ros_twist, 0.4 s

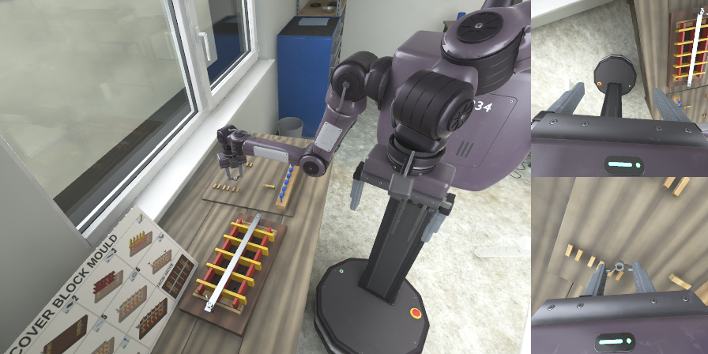R 121 -668 71, -1 0 -100, -83 57 1, 41. L 375 -24 480, 0 0 -100, 0 -100 0, 110. Base. Camera 735 6 854, -58 -48 -66, -60 80 -5

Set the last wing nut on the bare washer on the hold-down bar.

right_twist: {linear: {x: 0.182, y: 0.135, z: 0.001}, angular: {x: 0.00, y: 0.01, z: 0.45}}
right_gripper: {position: 0.031}
left_twist: {linear: {x: 0.000, y: 0.000, z: 0.000}, angular: {x: 0.00, y: 0.00, z: 0.00}}
left_gripper: {position: 0.110}
cmd_vel: {linear: {x: 0.000, y: 0.000}, angular: {z: 0.000}}
